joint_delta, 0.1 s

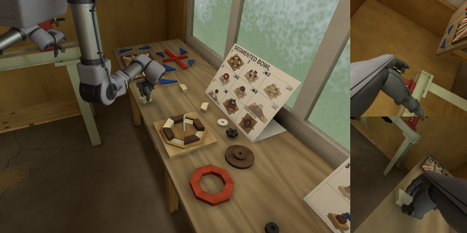R joints -14 1 100 32 -64 -59, 346 -191 817, 0 0 -100, 63 78 0, 24, tips 15 27 124, 22 66 125, 5 66 125, -11 40 63, -27 38 57. L joints -26 18 129 143 51 -149, 398 338 1004, 37 52 -77, -87 -11 -48, 96, tips 15 12 123, 26 -105 124, 5 -106 125, -16 -106 122, -40 -102 103. Torso joints 613. Base. Camera -474 -651 1461, 72 26 -64, 34 -94 -1

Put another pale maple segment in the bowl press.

R460546568512510587485t502521494i499488497m500490497r500500498l500500498 L499497500499499499500 B500500500
